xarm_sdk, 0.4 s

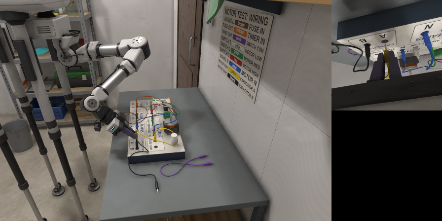R 538 -361 88, 70 -2 -71, 0 100 -3, 10. Base. Camera 595 -1120 636, 9 86 -50, 99 -11 -1
arm.set_servo_cartesian([537.7, -361.2, 88.0, -178.0, 44.7, -178.5])
arm.set_gripper_position(74)
base.move(0.0, 0.0, 0.0)

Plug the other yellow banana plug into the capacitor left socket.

arm.set_servo_cartesian([537.9, -360.9, 77.0, -178.1, 44.2, -178.5])
arm.set_gripper_position(0)
base.move(-0.1, -0.2, 0.0)
